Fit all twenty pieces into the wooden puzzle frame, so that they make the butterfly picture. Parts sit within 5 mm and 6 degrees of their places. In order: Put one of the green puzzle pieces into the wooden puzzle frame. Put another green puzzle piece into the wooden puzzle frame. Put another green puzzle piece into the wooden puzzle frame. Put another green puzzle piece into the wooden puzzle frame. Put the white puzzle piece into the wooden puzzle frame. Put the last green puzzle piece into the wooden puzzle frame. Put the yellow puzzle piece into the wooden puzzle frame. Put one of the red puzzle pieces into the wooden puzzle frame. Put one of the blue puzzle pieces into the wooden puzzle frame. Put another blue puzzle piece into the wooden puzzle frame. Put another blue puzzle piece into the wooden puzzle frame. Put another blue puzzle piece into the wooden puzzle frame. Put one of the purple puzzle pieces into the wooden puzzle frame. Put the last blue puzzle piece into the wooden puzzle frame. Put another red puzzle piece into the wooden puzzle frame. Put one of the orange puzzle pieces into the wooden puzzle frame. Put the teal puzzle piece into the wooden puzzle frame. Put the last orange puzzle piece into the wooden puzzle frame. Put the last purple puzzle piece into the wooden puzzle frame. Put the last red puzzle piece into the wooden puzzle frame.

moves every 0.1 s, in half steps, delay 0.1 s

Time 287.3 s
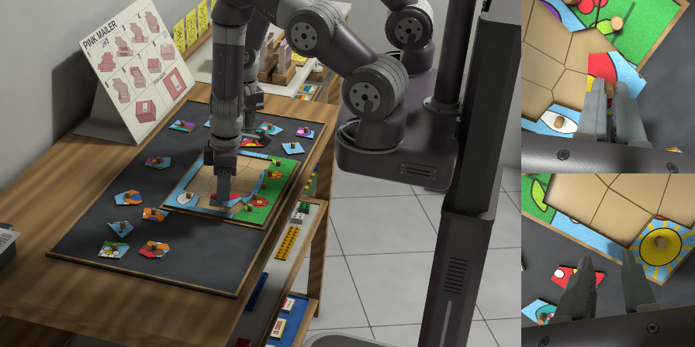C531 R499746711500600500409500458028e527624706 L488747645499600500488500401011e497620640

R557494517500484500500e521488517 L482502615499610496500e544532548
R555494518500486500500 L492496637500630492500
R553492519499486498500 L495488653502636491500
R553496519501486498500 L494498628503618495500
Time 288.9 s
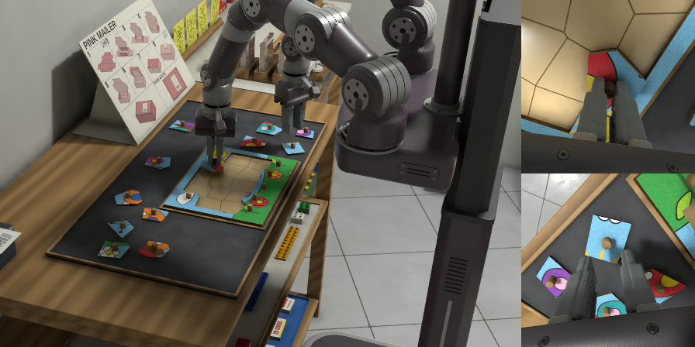C531 R528745721500600500424500435028e539619716 L481754690499600500400499505011e507639660

L501496496
hold
hold
R502500499
R502510499 L499502498
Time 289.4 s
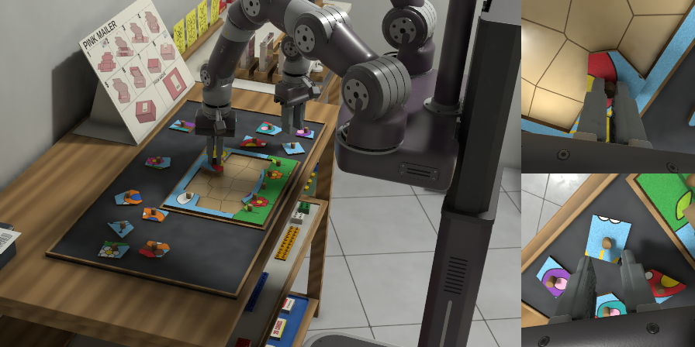C531 R528746721500600500424500435028e539619716 L481754689499600500400499505011e507638660

R503522497 L500506500500502500500
R503526495 L500508500
R503526495 L502506499
R501526498 L502506499
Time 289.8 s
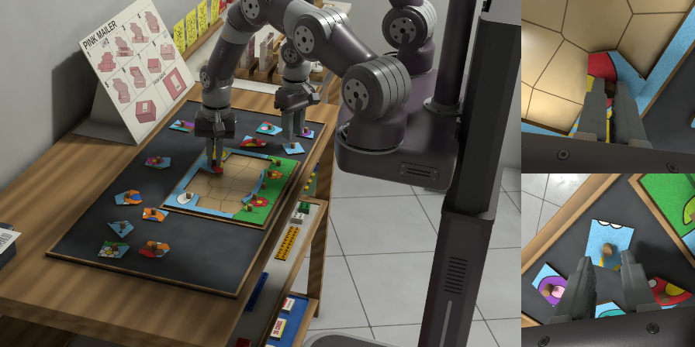C531 R528751721500600500424500435028e537625717 L481756690499600500400499506011e507640660

R503526497 L500504500
R503522497
R501514498 L499498502
R502506499 L499500502
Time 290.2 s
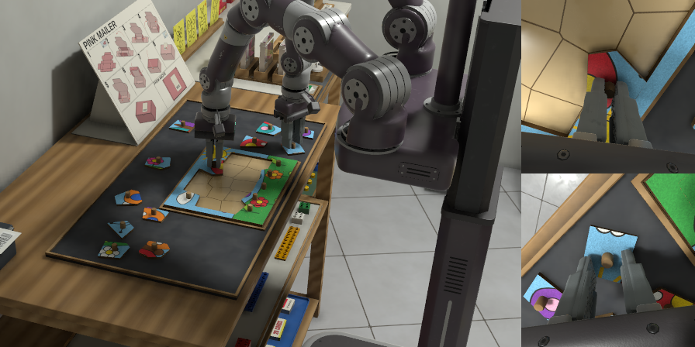C531 R528756721500600500424500435028e537630717 L481756690500600500400500506011e507641661

Re463500516 L500500500
R499500498
Re461498515
Re459496518
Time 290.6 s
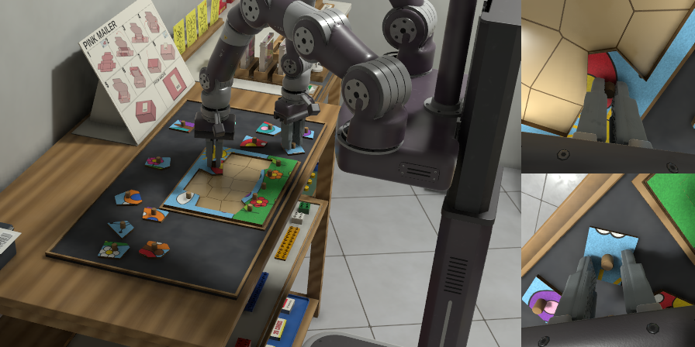C531 R528757721500600500424500435028e537630716 L481756690500600500400500506011e507641661

R502498499501500502472 L499500498500500500510
Re461496517
Re457494518
R499498498
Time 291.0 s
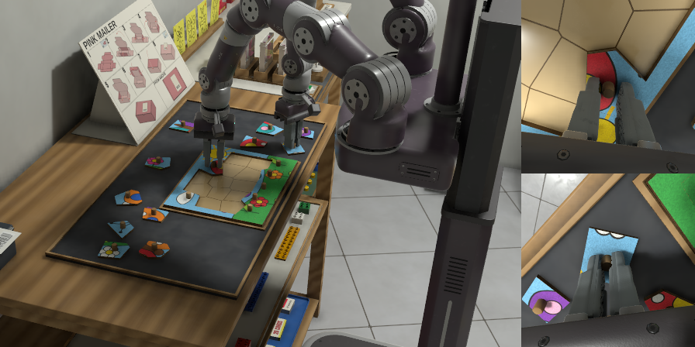C531 R528757721500600500424500435010e538630716 L481757690500600500400500506021e507642661

R499496498
R501484498 L503490497
R503472497 L502480499
R503462497 L502468499
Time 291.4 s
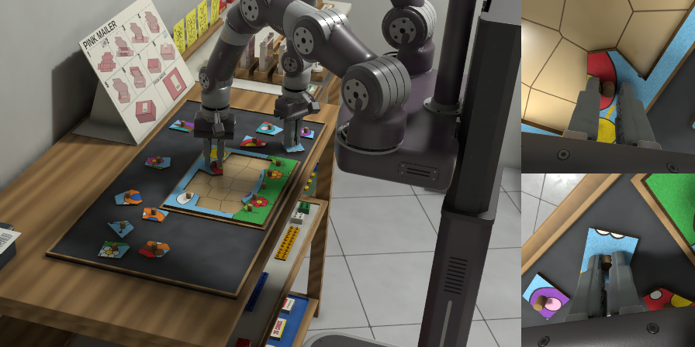C531 R528754721499600500424499435010e540628715 L481755691500600500400500506021e507640660

R501460498 L501466498
R501474498 L501476498
R501490498e455486519 L501490498
Re455494519
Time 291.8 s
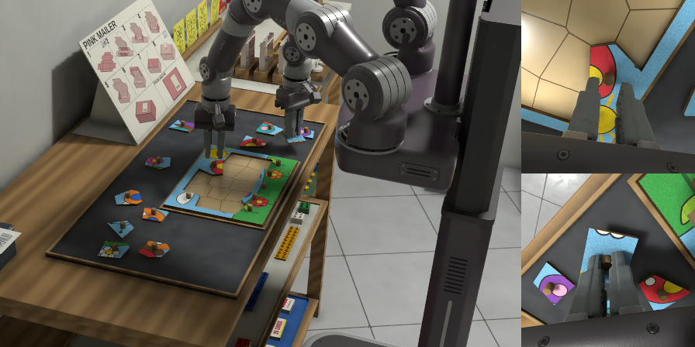C531 R528748721499600500424499435010e541623715 L481750690500600500400500506021e508636660

Re455494519
hold
hold
R474496482500476500500 L481494499504492499508
R442494464500452500500 L457488502506482500500
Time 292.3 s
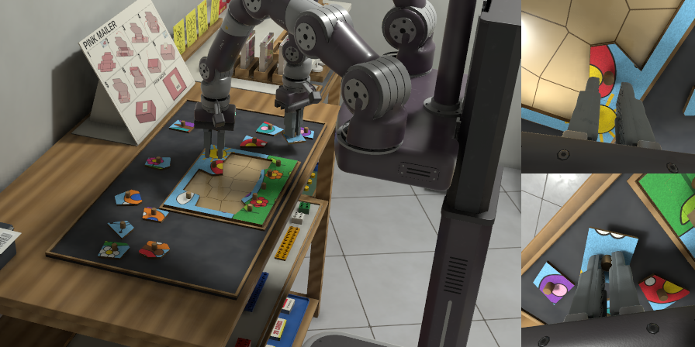C531 R528748720500600500426499433010e540623713 L480750691500600500400500505021e507636659

R418494450500434500500 L437484503508474500500
R405494441500422500500 L426484504509470502500
R399500437500418500500 L425484506509468502500
R402504438498420501500 L425486506509468502500
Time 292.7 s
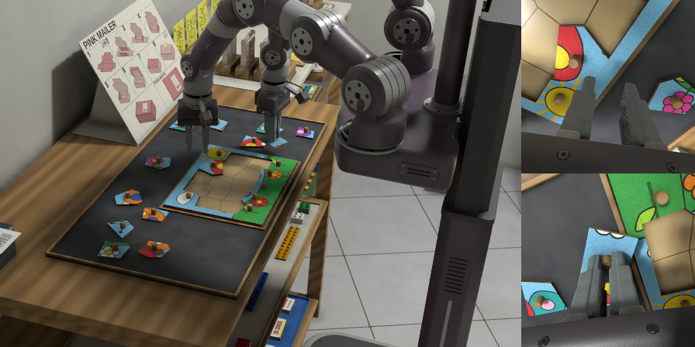C531 R509748710501600501469501405010e531626703 L466747692499600506401500485029e501640655

R422504451499434502500 L427490506509468504500
R442506464499452502500 L429492507509468504500
R469518479499474502500 L443494505507474504500
R492528492 L457494504505482503500
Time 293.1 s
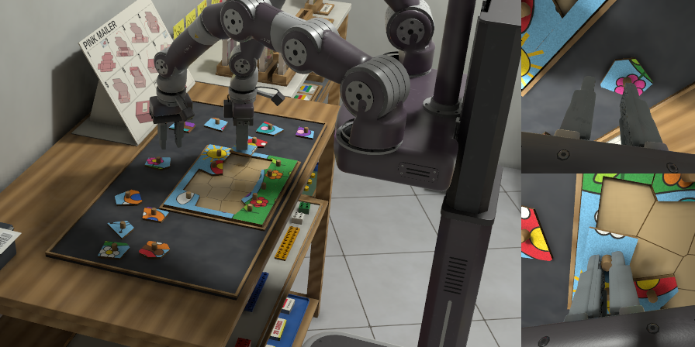C531 R493750701500600500511500401010e526631698 L450745694496599512407501462029e496648652

R502520499 L478496502503490503500
R502506499
R502500499500500500500
R502498499
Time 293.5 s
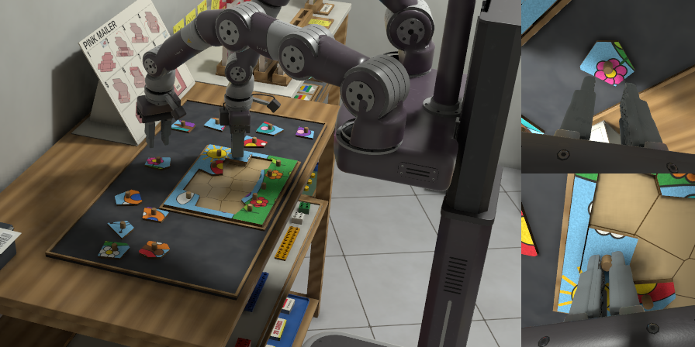C531 R493753701500600500513500401010e525634698 L446745695494599513410500456029e495650651

hold
hold
L502498499
L502498501
hold
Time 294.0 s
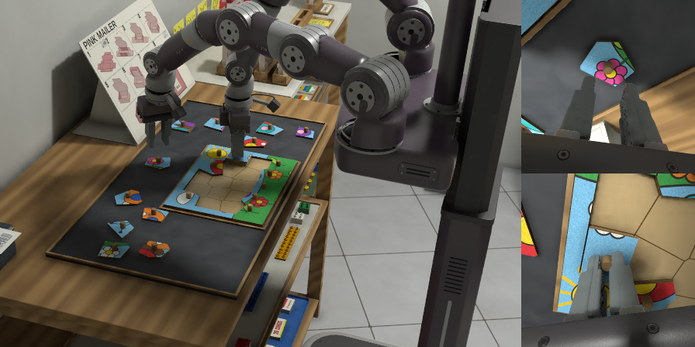C531 R493753701500600500513500401010e525634698 L446745695494599513410500456029e496650652

hold
hold
R502500499 L503512497
R500502500 L505524496
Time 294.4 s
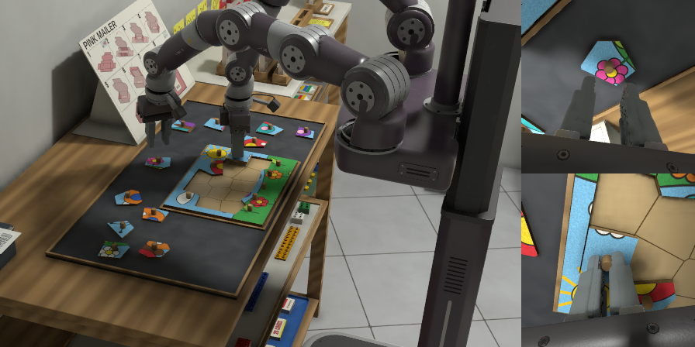C531 R493754701500600500513500401010e525634698 L446746695494599513410500457029e495651652

R500506500 L503528497
R501508498 L502528499
R502506499 L501530502500500500500
R500502500 L499528504
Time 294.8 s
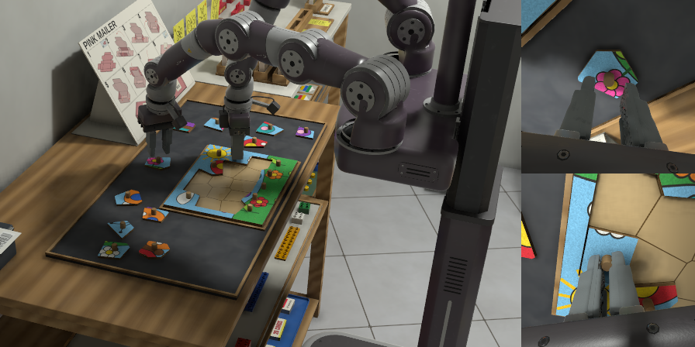C531 R493755701500600500513500401010e524635698 L446753695494599513410500457029e495658652

R499500502 L501522502
R499500502 L502514499
L502508499
R500500500
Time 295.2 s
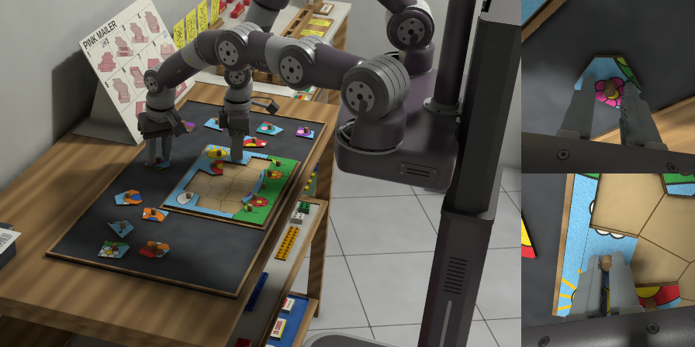C531 R493756701500600500513500401010e524636698 L446757696494599513410500457029e495662652

hold
hold
R500500500500500500510 L502500499500500500472
hold
hold
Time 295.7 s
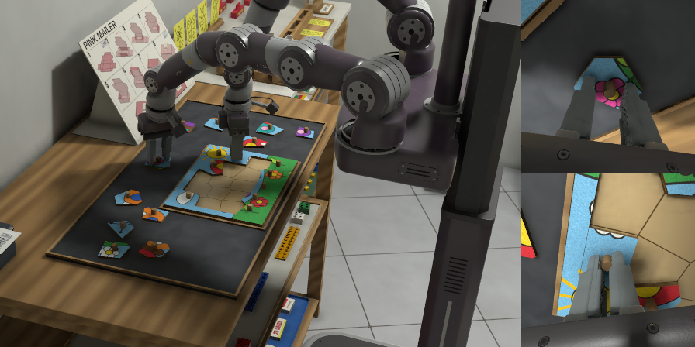C531 R492756701500600500513500401021e524636698 L446757696494599513410500457011e495663652

hold
R504496499 L503496497
R504490499 L503484497
R502480499 L502472499
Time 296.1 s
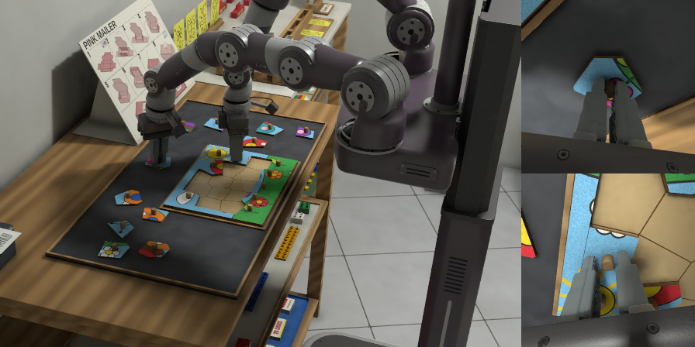C531 R492755701500600500513500401020e524635698 L446757696494599513410500457011e495661652

R501470498 L502460499
R501466498 L501458498
R502476499 L503472497
hold
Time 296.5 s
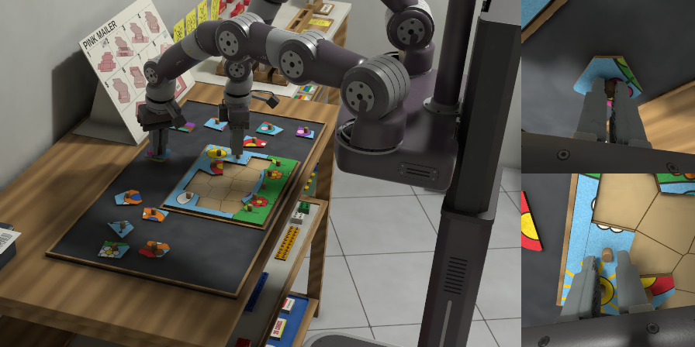C531 R492750701500600500513500401020e526630698 L446750696494599513410500457011e495655652

hold
L500498500
hold
R501498502500502500508 L507496494500496500500
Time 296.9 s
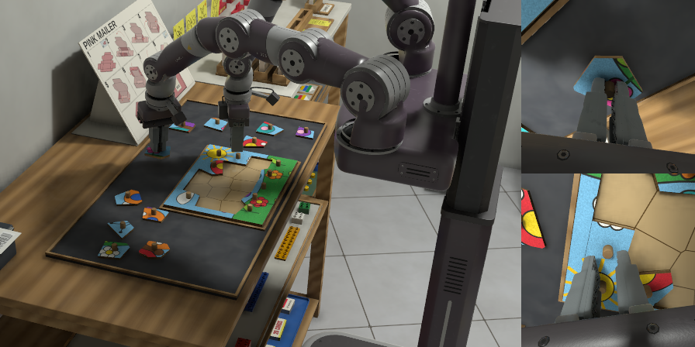C531 R492749701500600500513500401020e526630698 L446749696494599513410500457011e495655652

R495494518500508500500 L524494475500480500500
R488490539501516502500 L547492452500462500500
R483488559501524502500 L569490429500444500500
R479486568500530500500 L581490417499432498500
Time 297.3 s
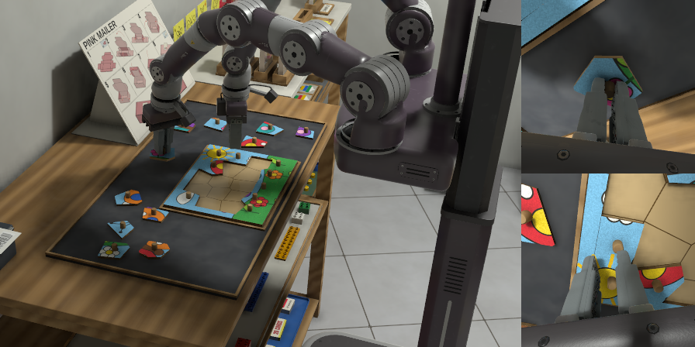C531 R491748707500600500504500400020e526630703 L452748689491599512421500439011e498640650

R477488573500532500500 L586494412499428498500
R475488575502532499500 L586498407499426498500
R478490570502530499500 L582500413499430498500
R479492566501528502500 L577502418498434499500
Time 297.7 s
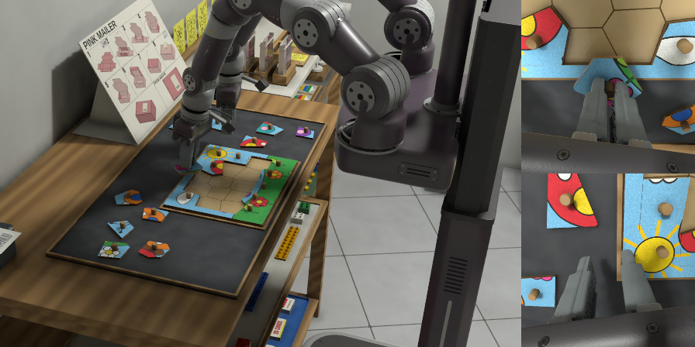C531 R486746724500600500481500402028e525633713 L470747669486599506463501407011e503626646

R479494566501528502500 L577504420498434499500
R478496570502530499500 L577508420500434500500
R478496570502530499500 L569508427500442500500
R479498568502528501500 L554508441499454498500
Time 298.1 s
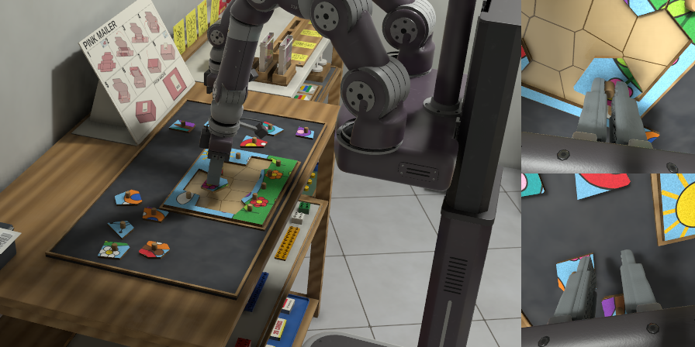C531 R481745739500600499459500409028e525638721 L486748652486599499511501401011e513625637

R481498557502524501500 L532516464499472498500
R484500546501520502500 L512530484
R490500525 L503526497
R498498509502504499500
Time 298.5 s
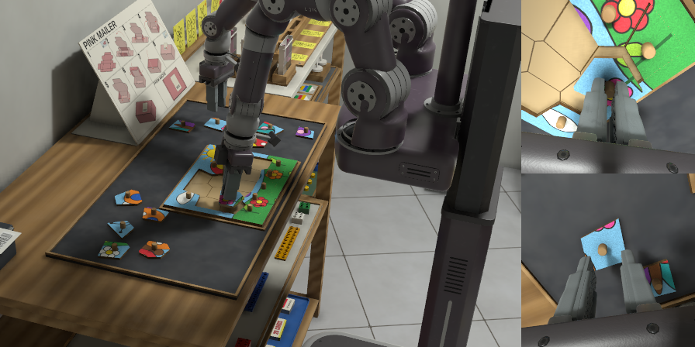C531 R478745751500600499445499417028e525642727 L491753646487599496527500404011e516630635

hold
L501498498
R501498498
hold
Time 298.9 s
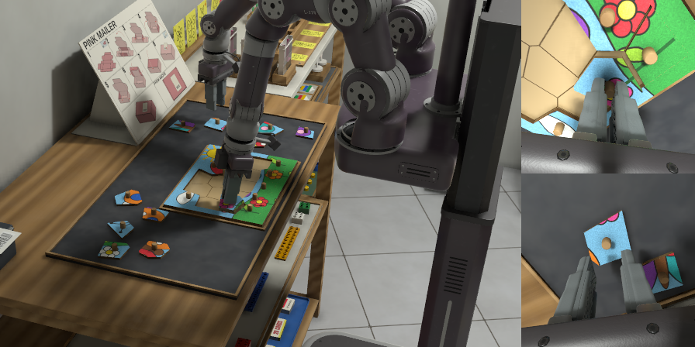C531 R478745751500600500444500417028e524642726 L491754646487599497527500404011e516630635

hold
L500498500
hold
hold
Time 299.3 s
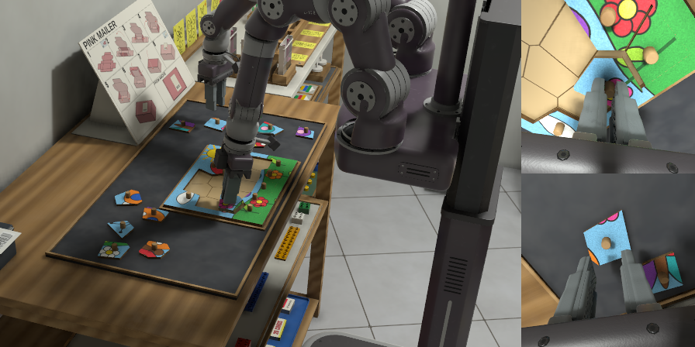C531 R477745751500600500444500417028e524642726 L491754646487599497527500404011e516630635

R504510499 L503502497
R504522499 L504504499
R504528499 L504506499
R503528497 L502506499
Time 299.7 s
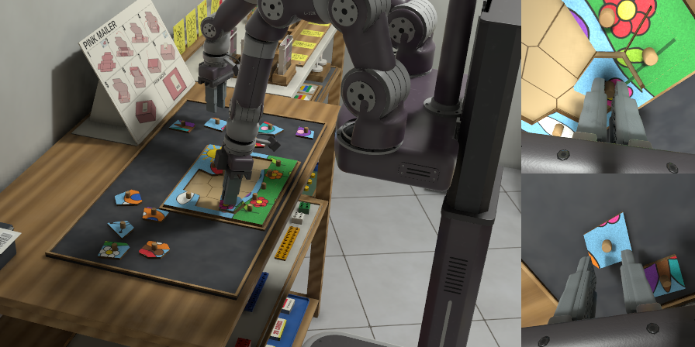C531 R478748751500600500444500417028e524646727 L491754646487599497527500404011e516631635

R501528498 L503506497
R502528499 L505504495
R502522499
R501514498 L505500496
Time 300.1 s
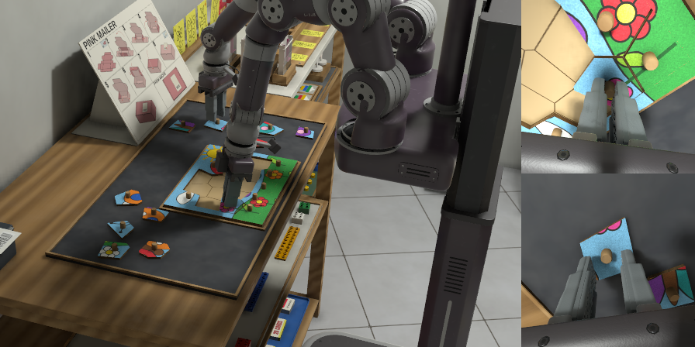C531 R478755751500600500444500417028e523651727 L491756646487599497527500404011e516632635

R501506498
hold
R502500499
R502500499501500502472 L501500498500500500510
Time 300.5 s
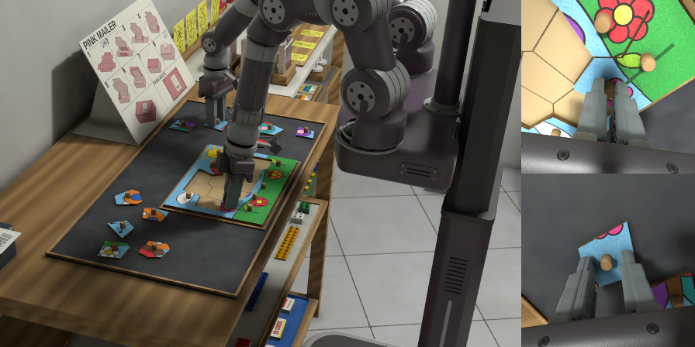C531 R478757751500600500444500417028e523652727 L492756645487599497527500404011e516632635

hold
R501496498500500500500
hold
R501490498 L502494499
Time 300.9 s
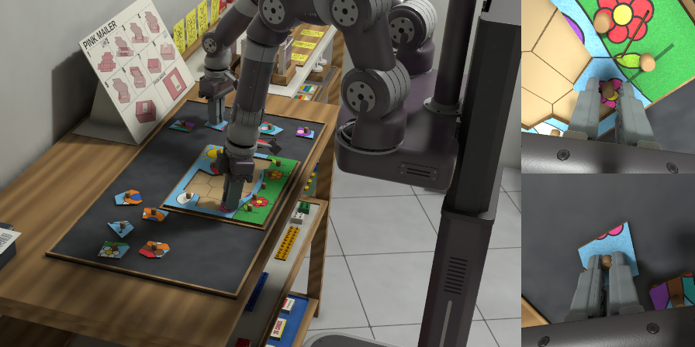C531 R478757751500600500444500417010e523651727 L492756645487599496527500404021e516632634

R502478499 L502486499
R502466499 L501476498
R501458498 L503466497
R501464498 L502470499
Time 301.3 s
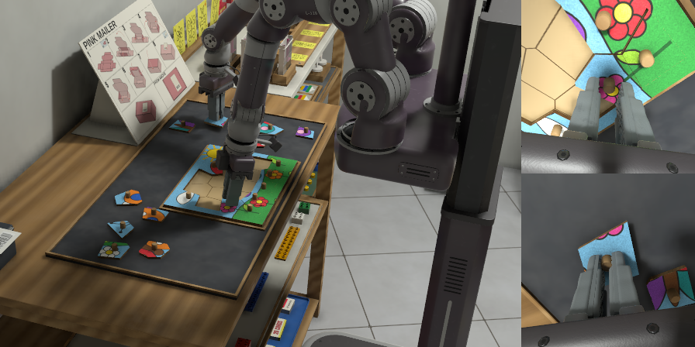C531 R478752751500600500444500417010e524646727 L492752645487599497527500404021e517628634

L501486498
R502496499
hold
L502498499
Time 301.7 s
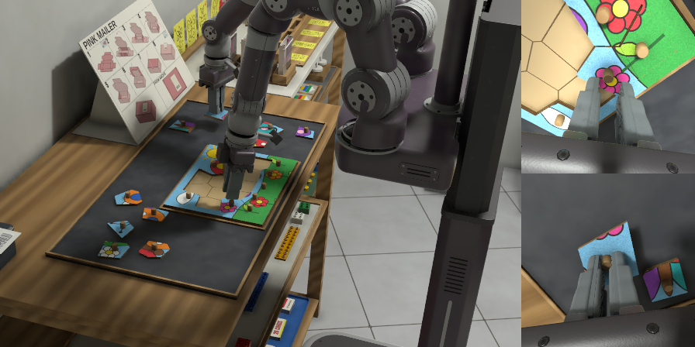C531 R478749751500600500444500417010e524645727 L492750645487599497527500404021e517626634

R501496481 L493496491500498500508
R503494451500498500500 L478494479
R503492420500494500500 L461494465501496498500
R504492395500494500500 L448492456501494496500
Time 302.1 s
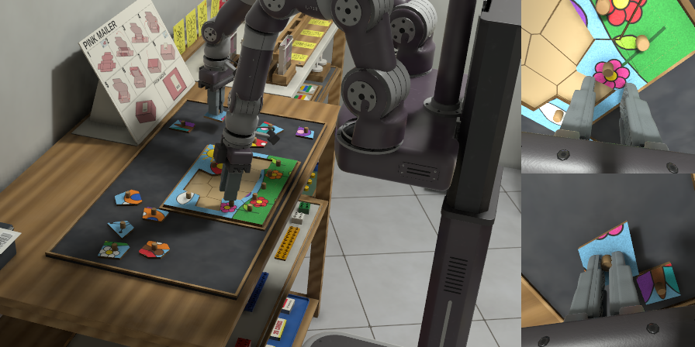C531 R478748745500600500445500416010e523641721 L488749643487599496528500404029e512625632

R503492385500494500500 L441490452501494496500
R505494382498492501500 L439490451501496498500
R505494382498492499500 L440490450501496498500
R505496384498494499500 L442490454499496498500
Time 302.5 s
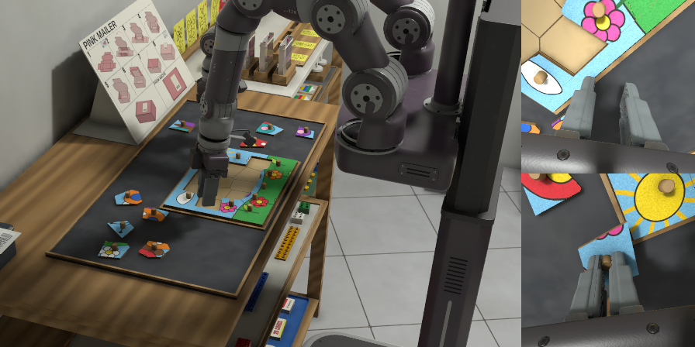C531 R478747720500600501449500414010e522636707 L475747633491600497532501405029e498623626

R505498384498494501500 L440490455499494498500
R505498384498494501500 L440490455501494498500
R505500384499494498500 L439492453501496498500
R503502383499492498500 L439494453501496498500
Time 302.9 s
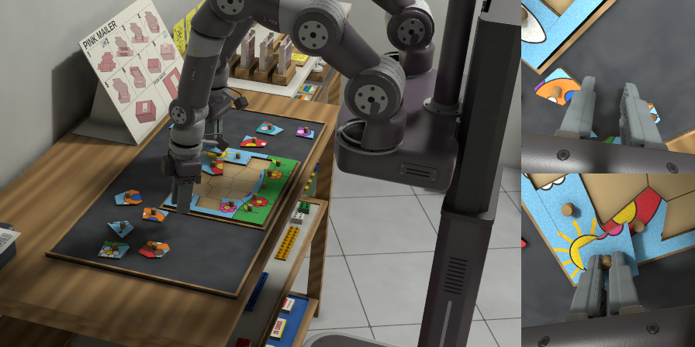C531 R478747695500600501453500412010e521634691 L462746623493600498536500407029e490624617

R503502383498492501500 L442496454501496496500
R503504385498494501500 L442496454501494498500
R504504389498494501500 L442496454499494498500
R505506393498494501500 L442498454499496498500
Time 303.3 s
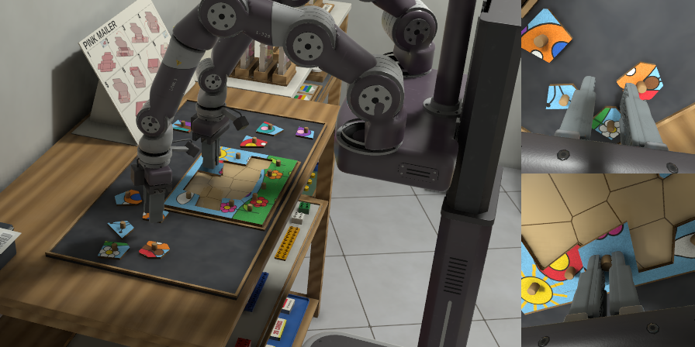C531 R478748669500600501458501409010e521637676 L448745613497600499539501408029e486629609

R503504406498494501500 L444498455501496498500
R502504427498494501500 L447498459501494498500
R501510452 L452498463
R503526481 L463500473500498500500
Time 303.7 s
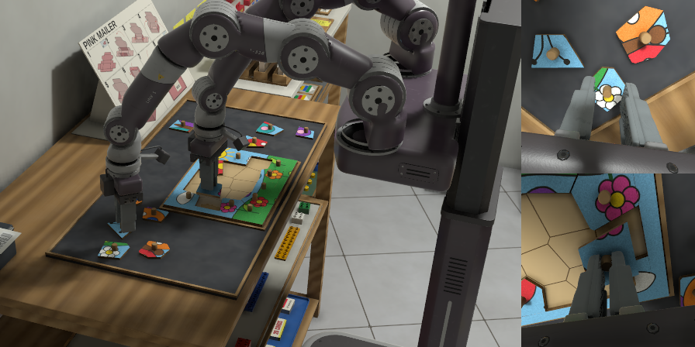C531 R477749651500600501462501408010e522641666 L435746604500600500543500410029e482637603

R501526498 L479498483500498500500
L492498494
R502500501
R504498501
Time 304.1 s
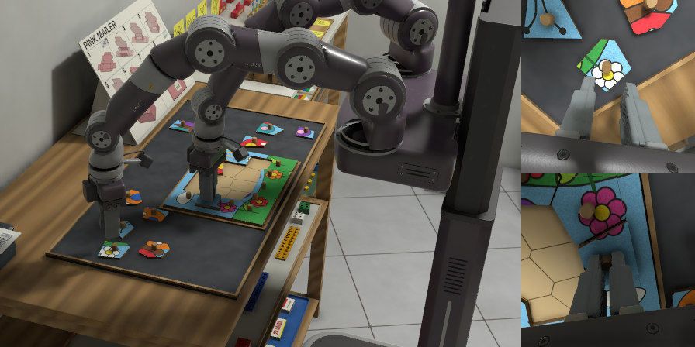C531 R477753649500600500462500408010e522644666 L430746601500600500544500410029e481640601

hold
hold
hold
hold
L505496503
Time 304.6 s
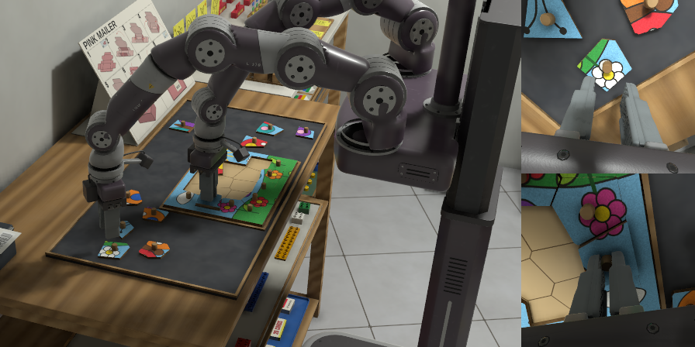C531 R478753649500600500462500408010e522644666 L430746601500600500544500410029e481640601

hold
hold
hold
R501500502 L503510503
R501502504 L504524505
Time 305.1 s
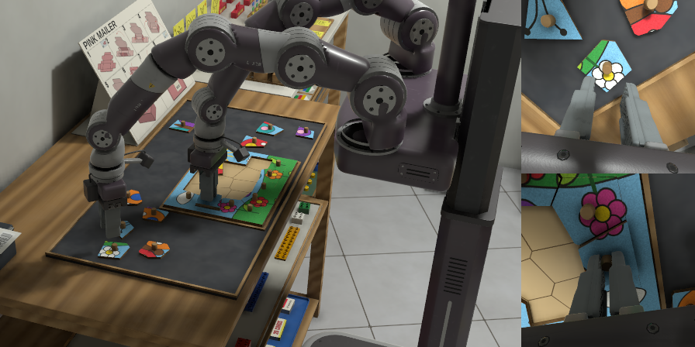C531 R478753649500600500462500408010e522644666 L431746601500600500544500410029e481640602

R501506504 L504530505
R501506502 L503528503
R502504499 L503528503
R502502499 L502528501
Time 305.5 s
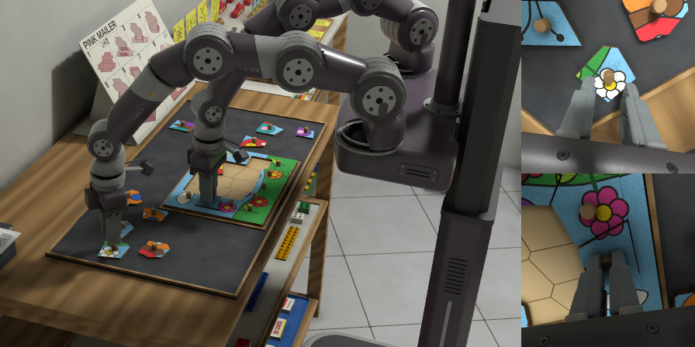C531 R477755650500600500462500408010e521646666 L431753602500600500544500410029e480646602

R502502499 L502522501
R502500499 L502514501
L502506501
R502500499 L502502501
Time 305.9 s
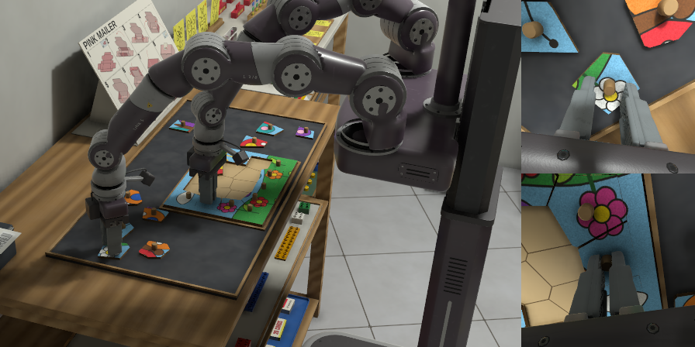C531 R477756649500600500462500408010e521646666 L431758602500600500544500410029e480649602

hold
L502498499500500500472
hold
hold
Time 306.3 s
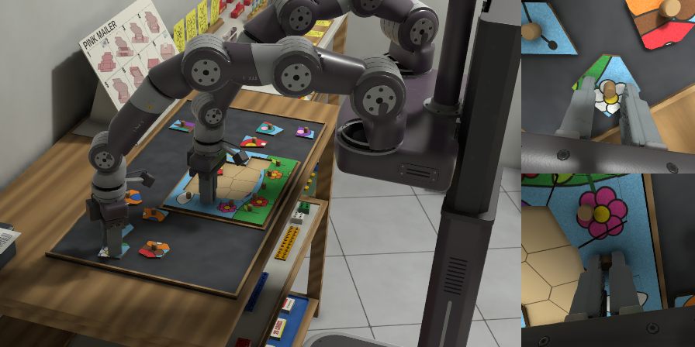C531 R477756649500600500462500408010e521646666 L431758602500600500543500410011e479650602

hold
L502490501
L504478501
L502466501
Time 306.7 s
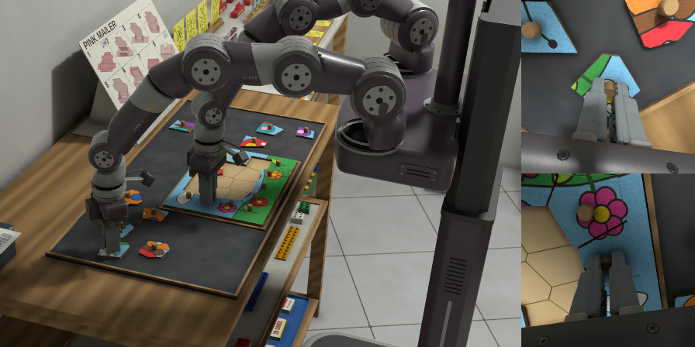C531 R477756649500600500462500408010e521646666 L431756602500600500544500410011e480648602

L502458501
L502464501
L502480501
hold
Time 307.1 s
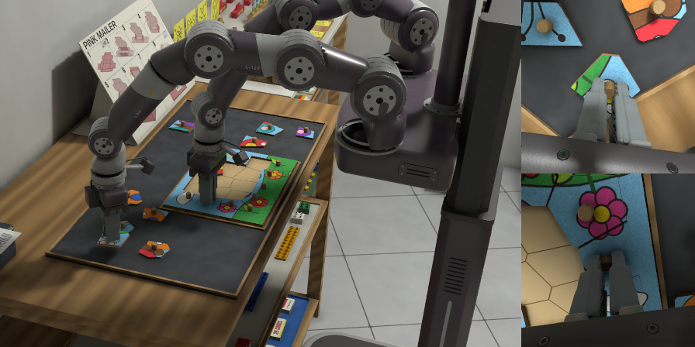C531 R477756649500600500462500408010e521646666 L431750602500600500544500410011e481643602

hold
hold
R502498499500500500510
hold
hold
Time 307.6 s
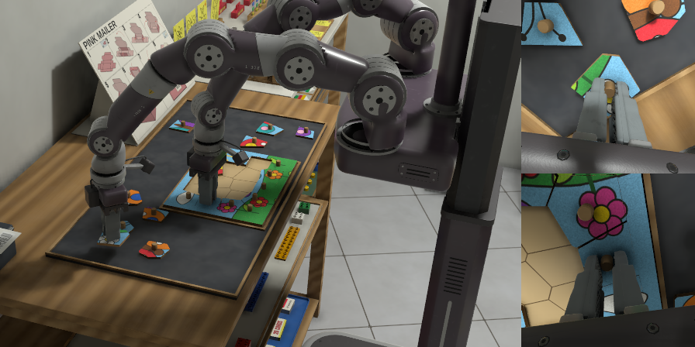C531 R477756649500600500462500408020e521646666 L431750602500600500544500410011e481643602

hold
R503488503 L514496515500508500500
R503468503 L532496541500520500500
R513462515500494500508 L552494569500534500500
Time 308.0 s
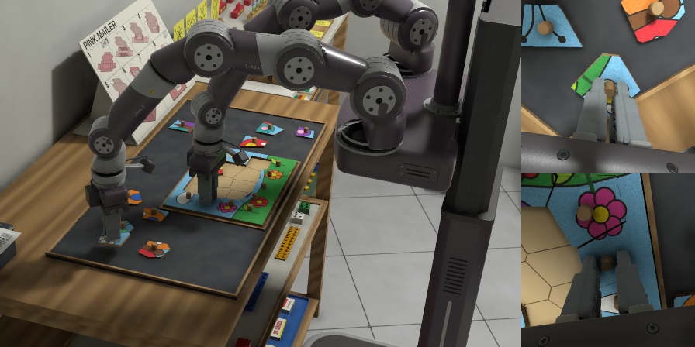C531 R477754649500600500462500408020e522644666 L433750604500600500540500408011e482640604

R528474540500484500500 L568492589500544500500
R543486565500474500500 L577492599500548500500
R554488581500466500500 L578492601500550500500
R558488590500462500500 L578494601499552498500
